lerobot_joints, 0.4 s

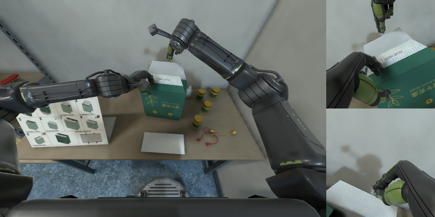R joints 86 17 -66 81 36 -79 70, 663 -34 1131, 33 18 -93, 94 -17 30, 0, tips 15 41 124, 24 50 126, 7 50 125, -10 41 61, -21 40 55. L joints 91 47 -91 123 36 -56 86, 513 63 1054, 31 -33 -89, -91 18 -38, 41, tips 15 -19 124, 23 -74 126, 6 -75 125, -10 -40 66, -22 -39 59. Torso joints 427. Base. Head 0 50. Camera 101 1 1391, 64 0 -77, 0 -100 0
{"right_j1.pos": 86.0, "right_j2.pos": 17.2, "right_j3.pos": -65.8, "right_j4.pos": 80.8, "right_j5.pos": 36.0, "right_j6.pos": -78.9, "right_j7.pos": 69.6, "right_grip.pos": 0, "right_thumb_x.pos": 15.2, "right_thumb_y.pos": 40.9, "right_thumb_z.pos": 124.0, "right_index_x.pos": 23.6, "right_index_y.pos": 49.9, "right_index_z.pos": 125.6, "right_middle_x.pos": 6.7, "right_middle_y.pos": 50.2, "right_middle_z.pos": 124.8, "right_ring_x.pos": -9.6, "right_ring_y.pos": 40.9, "right_ring_z.pos": 60.8, "right_little_x.pos": -21.3, "right_little_y.pos": 40.3, "right_little_z.pos": 54.9, "left_j1.pos": 91.5, "left_j2.pos": 47.2, "left_j3.pos": -91.4, "left_j4.pos": 123.4, "left_j5.pos": 35.6, "left_j6.pos": -56.4, "left_j7.pos": 85.7, "left_grip.pos": 42, "left_thumb_x.pos": 15.4, "left_thumb_y.pos": -18.8, "left_thumb_z.pos": 124.3, "left_index_x.pos": 23.5, "left_index_y.pos": -74.4, "left_index_z.pos": 125.5, "left_middle_x.pos": 6.4, "left_middle_y.pos": -74.7, "left_middle_z.pos": 125.3, "left_ring_x.pos": -9.9, "left_ring_y.pos": -40.3, "left_ring_z.pos": 65.8, "left_little_x.pos": -21.6, "left_little_y.pos": -39.2, "left_little_z.pos": 59.0, "t1.pos": 426.9, "forward.pos": 0.0, "left.pos": 0.0, "turn_left.pos": 0.0, "pan.pos": -0.1, "tilt.pos": 49.9}

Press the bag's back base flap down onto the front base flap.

{"right_j1.pos": 84.0, "right_j2.pos": 17.7, "right_j3.pos": -66.4, "right_j4.pos": 84.9, "right_j5.pos": 34.1, "right_j6.pos": -80.5, "right_j7.pos": 72.5, "right_grip.pos": 0, "right_thumb_x.pos": 15.3, "right_thumb_y.pos": 44.8, "right_thumb_z.pos": 122.8, "right_index_x.pos": 22.9, "right_index_y.pos": 47.7, "right_index_z.pos": 124.9, "right_middle_x.pos": 6.5, "right_middle_y.pos": 48.7, "right_middle_z.pos": 123.9, "right_ring_x.pos": -9.7, "right_ring_y.pos": 41.1, "right_ring_z.pos": 60.8, "right_little_x.pos": -21.0, "right_little_y.pos": 40.3, "right_little_z.pos": 54.8, "left_j1.pos": 88.5, "left_j2.pos": 45.7, "left_j3.pos": -92.0, "left_j4.pos": 120.3, "left_j5.pos": 32.4, "left_j6.pos": -54.3, "left_j7.pos": 85.9, "left_grip.pos": 42, "left_thumb_x.pos": 15.5, "left_thumb_y.pos": -19.2, "left_thumb_z.pos": 124.7, "left_index_x.pos": 23.5, "left_index_y.pos": -74.3, "left_index_z.pos": 125.6, "left_middle_x.pos": 6.6, "left_middle_y.pos": -74.2, "left_middle_z.pos": 125.6, "left_ring_x.pos": -9.9, "left_ring_y.pos": -39.6, "left_ring_z.pos": 65.2, "left_little_x.pos": -21.4, "left_little_y.pos": -39.2, "left_little_z.pos": 58.8, "t1.pos": 426.8, "forward.pos": 0.2, "left.pos": 0.1, "turn_left.pos": 0.0, "pan.pos": 0.0, "tilt.pos": 49.9}
